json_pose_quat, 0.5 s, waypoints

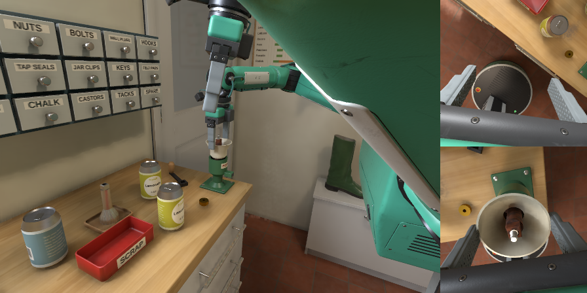R 564 -128 168, 0 1 -100, -6 -100 -1, 89. L 438 192 356, 16 9 -98, 41 -91 -1, 95. Camera 257 563 412, 38 -87 -33, -91 -41 3
{"right": {"position": [0.564, -0.128, 0.168], "rotation": [0.003, -1.000, 0.029, -0.001], "gripper": 0.089}, "left": {"position": [0.438, 0.192, 0.356], "rotation": [0.025, -0.974, -0.208, -0.090], "gripper": 0.095}}

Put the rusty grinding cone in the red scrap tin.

{"right": {"position": [0.566, -0.137, 0.267], "rotation": [0.004, -1.000, 0.029, 0.000], "gripper": 0.079}, "left": {"position": [0.463, 0.125, 0.335], "rotation": [0.028, -0.992, -0.103, -0.071], "gripper": 0.040}}
